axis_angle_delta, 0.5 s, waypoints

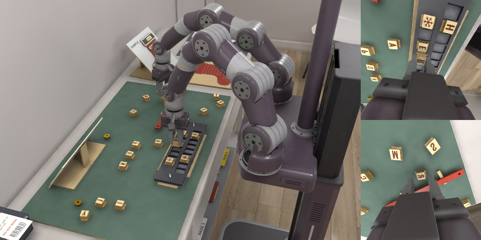R 545 -283 64, 1 0 -100, -42 -91 0, 39. L 385 37 69, -1 -1 -100, -100 0 1, 23. Base. Camera 21 1082 991, 25 -76 -60, -95 -30 -2

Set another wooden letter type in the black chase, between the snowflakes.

right position: 0.1 0.1 -2.4
left position: 0.1 0.1 -2.1; gripper: 2.0
base: 0.0 0.0 0.0
